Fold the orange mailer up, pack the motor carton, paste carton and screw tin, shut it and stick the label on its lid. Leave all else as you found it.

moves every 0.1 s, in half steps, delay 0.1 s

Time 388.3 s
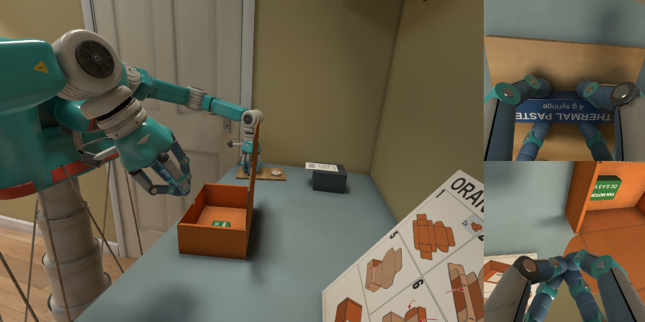C518 R474541341545585530560447560000t500495622i509500623m500506624r491500624e410509267 L511585495501600500428501569037t500524624i525500624m500473624r473500624e447518528

Rt500503498 Lt500493495i488500494m500512494r512500494
Lt500487493i482500490m500519490r520500491
Lt500486493i480500490m500520490r520500491
Lt500487494i481500491m500519492
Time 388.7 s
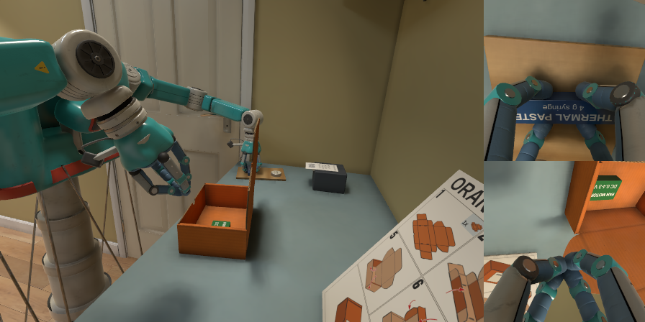C518 R474541341544585530560447560000t500495622i509500623m500506624r491500624e410509267 L511586495501600500428501569034t500523623i523500623m500475623r475500622e447518528

hold
Li482500492
hold
L499482502
L499442502
L498406499
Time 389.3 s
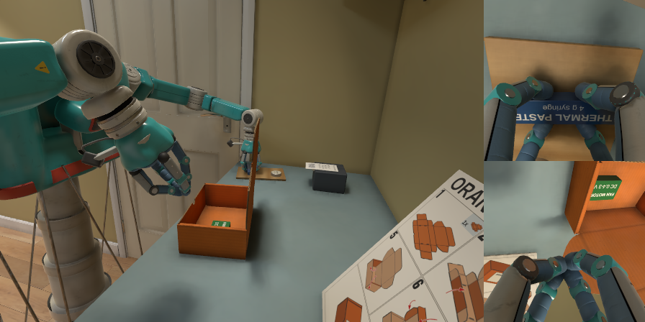C518 R474541341544585529560447560000t500495622i509500623m500506624r491500624e410509267 L511583495500600500428500569034t500522622i523500623m500475622r475500622e447517528

L497398495
L491408477
L482426450500502500500
L472452425502506501500
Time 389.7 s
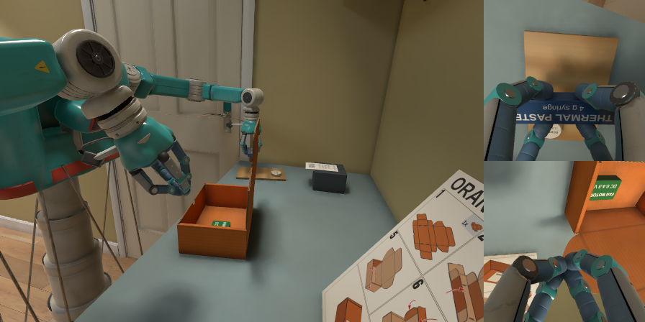C518 R474541341544585529560447560000t500495622i509500623m500506624r491500624e410509267 L509563491501600500428501569034t500522622i523500623m500475622r475500622e447508530

L465476409500506503500
L462492401499506502500e526510473
Rm500493496 L462496401500506500500e532510467
L460496399500506500500e535514459
